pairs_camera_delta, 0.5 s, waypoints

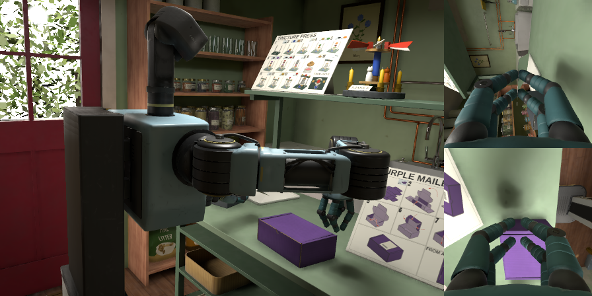R 321 217 1024, -5 98 19, -86 6 -50, 7, tips 19 -11 131, 19 12 131, -19 11 131, -19 -12 131. L 86 144 1292, 67 1 75, -13 99 11, 0, tips 19 7 130, 19 -6 131, -19 -7 131, -19 6 131. Base. Camera 518, 4 -98 -18

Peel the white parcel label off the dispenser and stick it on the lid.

R: position x=+0 y=+0 z=+0 grip=+1 thumb thumb_x=+0 thumb_y=+0 thumb_z=+0 index index_x=+0 index_y=+0 index_z=+0 middle middle_x=+0 middle_y=+0 middle_z=+0 ring ring_x=+0 ring_y=+0 ring_z=+0 | L: position x=+75 y=+25 z=-123 rotation rx=-5.6 ry=+11.3 rz=+6.2 thumb thumb_x=+0 thumb_y=-2 thumb_z=-1 index index_x=+0 index_y=+7 index_z=-3 middle middle_x=+0 middle_y=+7 middle_z=-3 ring ring_x=+0 ring_y=-7 ring_z=-3 | base forward=+0 left=+0 turn_left=+0.0
